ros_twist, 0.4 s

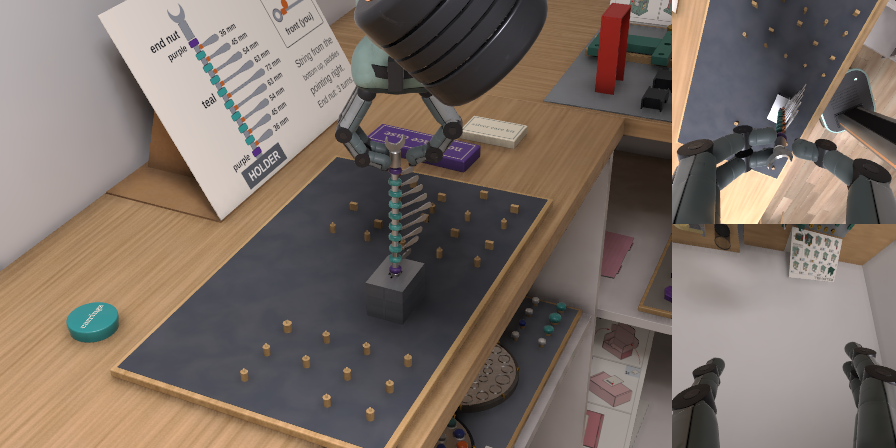R 102 -430 1647, 79 -46 -39, 52 85 5, 126, tips 0 -75 146, 12 74 147, -12 74 147. L 309 388 1010, 0 0 -100, -47 -88 0, 14, tips 0 16 129, 12 -15 130, -12 -15 130. Base. Camera -568 797 1537, 80 -30 -53, -38 -92 -5

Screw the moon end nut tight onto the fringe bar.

right_twist: {linear: {x: 0.000, y: 0.000, z: 0.000}, angular: {x: 0.00, y: 0.00, z: 0.00}}
right_gripper: {position: 0.126}
right_thumb: {thumb_x: 0.000, thumb_y: 0.000, thumb_z: 0.000}
right_index: {index_x: 0.000, index_y: 0.000, index_z: 0.000}
right_middle: {middle_x: 0.000, middle_y: 0.000, middle_z: 0.000}
left_twist: {linear: {x: 0.004, y: -0.001, z: 0.001}, angular: {x: 0.00, y: 0.00, z: 2.04}}
left_gripper: {position: 0.014}
left_thumb: {thumb_x: 0.000, thumb_y: 0.000, thumb_z: 0.000}
left_index: {index_x: 0.000, index_y: 0.000, index_z: 0.000}
left_middle: {middle_x: 0.000, middle_y: 0.000, middle_z: 0.000}
cmd_vel: {linear: {x: 0.000, y: 0.000}, angular: {z: 0.000}}
